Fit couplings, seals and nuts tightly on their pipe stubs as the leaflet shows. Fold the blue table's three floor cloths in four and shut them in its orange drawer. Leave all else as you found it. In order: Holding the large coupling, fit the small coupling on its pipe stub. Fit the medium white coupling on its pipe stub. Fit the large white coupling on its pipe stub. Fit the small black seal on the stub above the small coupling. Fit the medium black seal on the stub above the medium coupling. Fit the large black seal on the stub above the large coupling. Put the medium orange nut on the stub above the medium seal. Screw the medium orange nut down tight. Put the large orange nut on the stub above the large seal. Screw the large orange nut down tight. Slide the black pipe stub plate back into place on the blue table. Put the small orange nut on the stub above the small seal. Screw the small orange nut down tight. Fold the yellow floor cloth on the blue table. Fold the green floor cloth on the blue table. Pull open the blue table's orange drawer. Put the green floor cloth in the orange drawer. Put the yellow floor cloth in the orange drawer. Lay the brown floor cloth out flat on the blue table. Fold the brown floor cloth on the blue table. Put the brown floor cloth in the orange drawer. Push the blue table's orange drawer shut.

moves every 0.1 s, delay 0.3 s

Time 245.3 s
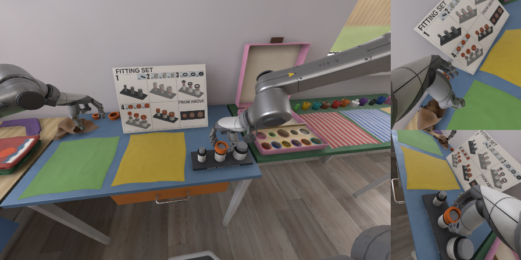C542 R525600341500600500429500570040t514523634i527578636m507578635r489544563e615504309 L394590366500600500462500407067t512490634i526407636m507407635r489456571e349545261 E492542

R498500499501549500500t505546481
R498500499500549499500t505545482
R498501499500549499500t506546481e446503528
R498500499500542499500t506546481
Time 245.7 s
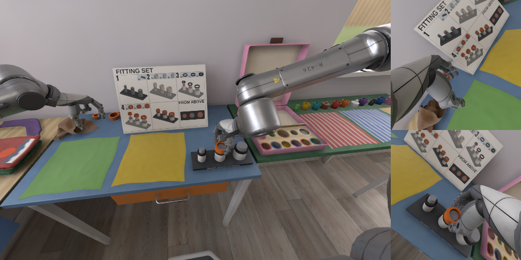C542 R525600341499600499481501598039t514523634i527578636m507578635r489546561e606506318 L394590366500600500462500407067t512490634i526407636m507407635r489456571e349546262 E492542

R498500499501525499500t506546482
Rt506546481
R499500500t506546481
R499500500500500500500t506546481
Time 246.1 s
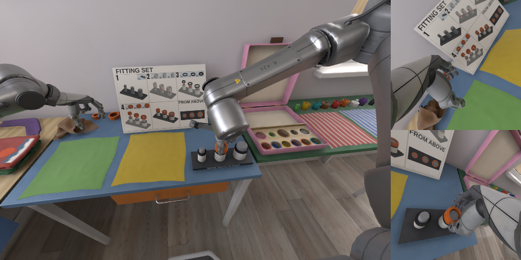C542 R525600340499600500546501589040t514522634i527578636m507578635r489547560e587506329 L395590366500600500462500407067t512490634i526407636m507407635r489456571e350545262 E492542

R499500500500505500500t506546481
R499500500500518500500t506546481
R498500500500529500500t506546481
R498500501500535500500t506546481
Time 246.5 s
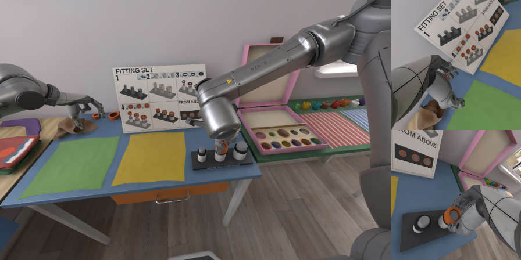C542 R525600340500600500553500585040t514523634i527578636m507578635r489547560e584507330 L394590366500600500462500407067t512490634i526407636m507407635r489456571e349545262 E492542

R499500501500536500500t506546482m499478491e481510509
R499501501501537500500t506546481
R499501501501537500500t506546481
R499500501500536500500t506546481e487503504
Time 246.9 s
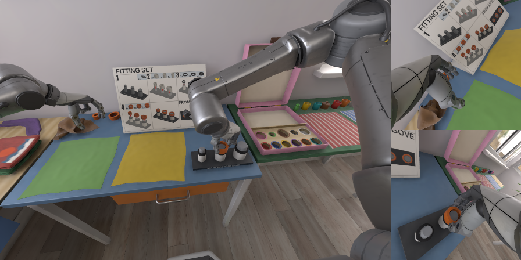C542 R525600340500600500579500561040t514522634i527578636m507578635r489547560e578509333 L395590366500600500462500407067t512490634i526407636m507407635r489456571e350545262 E492542

R499500501500536500500t506545481e489496501
R499501501501537500500t506546481
R500500501500537501500t506545482
R500500502500536501500t506545482
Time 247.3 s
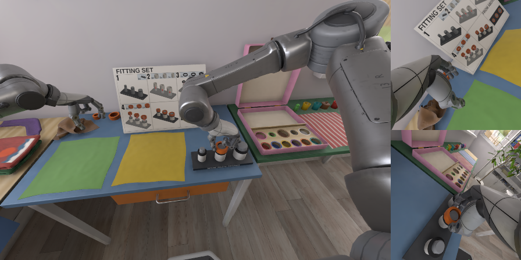C542 R524600340500600500599500513039t514523634i527578636m507578635r489547560e573512335 L395590366500600500462500407067t512490634i526407636m507407635r489456571e350546262 E492542

R500501502500532500500t506545482
R501500501500519500500t506545482
R501500501t506545482
Rt506545482
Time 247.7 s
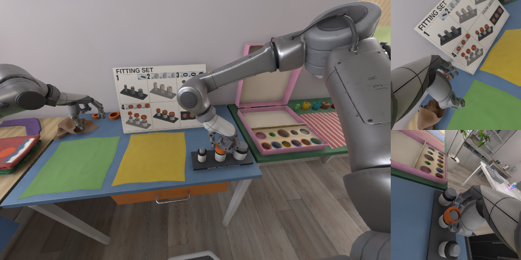C542 R524600340500600500593500462039t514523634i527579636m506578635r489547560e573515336 L395590366500600500462500407067t512490634i526407636m507407635r489456571e350545262 E492542

Rt506545482
Rt503531491i497482496m500485495
Rt501508499i499496499m500496499
Rt500499500i500501500m500501500
hold
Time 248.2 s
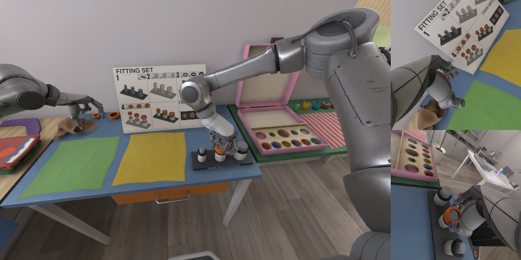C542 R524600340500600499585500447040t514522634i527579636m507578635r489547560e574516336 L395590366500600500462500407067t512490634i526407636m507407635r489456571e350545262 E492542

hold
Rt500500499i500501500m500500499
Rt500497500i500503500m500503500
Rt499495500i499505500m500505500r500498504
Rt499497500i499503499m500505500r500499506
Rt500500501i499499500m500501500r500499506
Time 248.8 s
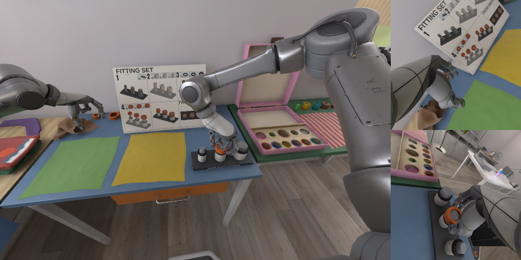C542 R524601340500600499585500447045t514520634i527582636m506581635r489547560e574516336 L395590366500600500462500407067t512490634i526407636m507407635r489456571e350545261 E492542

R501500499501494500500t500502500m500498500r500499506
R501500499501476500500m500497500e491492499
R501499499500458500500r500499503
R501498498500450500500
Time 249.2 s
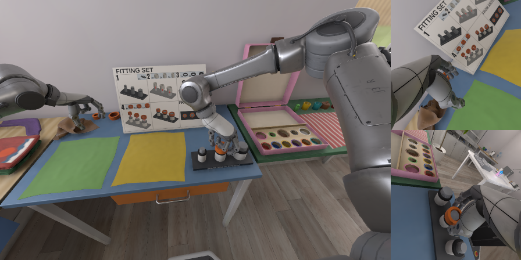C542 R524601341500600500585500448052t513517634i526584635m506585635r489545567e574516336 L395590366500600500462500407067t512490634i526407636m507407635r489456571e350545261 E492542

R501498498500449500500
R502499499500449500500e503484493
R502499500501449500500
R501498499501449500500
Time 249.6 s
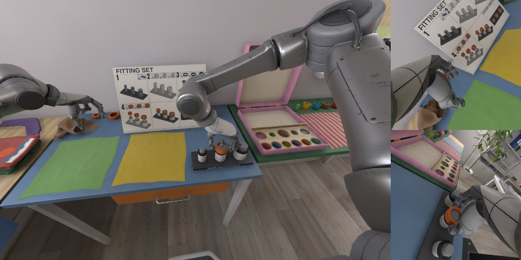C542 R524601340500600500600500504048t513519634i526583636m506583635r489544571e572512335 L395590366500600500462500407067t512490634i526407636m507407635r489456571e350545261 E492542

R501498499500449500500
R502499499500449500500e534490485
R502499499501449500500
R502498499501449501500
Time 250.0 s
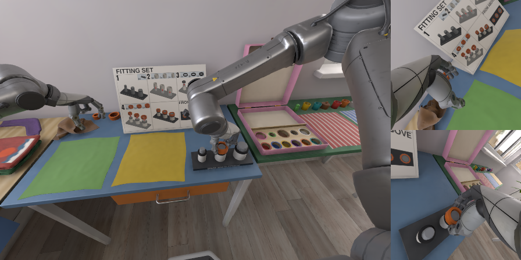C542 R524601341500600500571500570048t513519634i526583636m506583635r489544571e576506332 L395590366500600500462500407067t512490634i526407636m507407635r489456571e350545261 E492542

R502499499500449501500
R502499500500449501500e554502469
R502499500500450501500
R501498500499455501500
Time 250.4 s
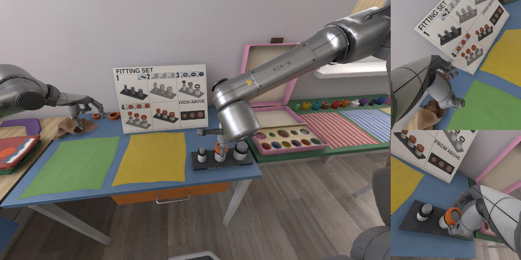C542 R524601341501600500505500600048t513518634i526583636m506583635r489544571e593503324 L395590366500600500462500407067t512490634i526407636m507407635r489456571e350546261 E492542

R501499499499459502500e522495479
R501498501500470503500
hold
R501499501500497501500
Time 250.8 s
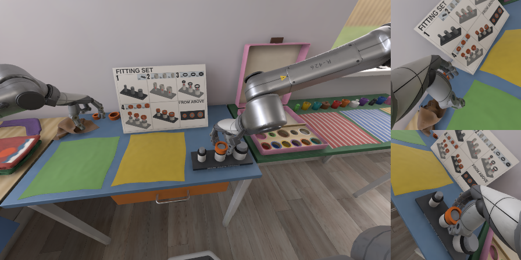C542 R524601341502600500440502580048t513518634i526583636m506583635r489544571e611503313 L394590366500600500462500407067t512490634i526407636m507407635r489456571e349545262 E492542

Ri500499499
Rt500503500i500495499m500497500
Rt501506500i500492500m500493500
Ri500490500m500490500
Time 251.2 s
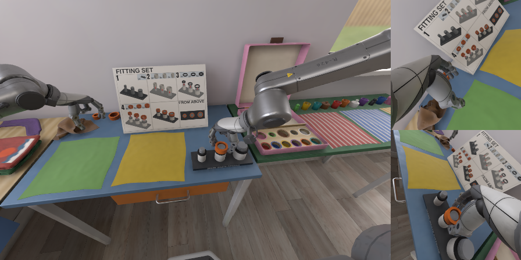C542 R525601341501600500425500566048t513518634i526583636m506583635r489544571e614502309 L394590366500600500462500407067t512490634i526407636m507407635r489456571e349546261 E492542

Rt500501500i499500500m500501500
Rt501520496i498492498m500494497r500500499
Rt504537489i497484496m500486494r500500497
Rt505546483i497478494m500480493
R500499499t505544483i497477493r500500497
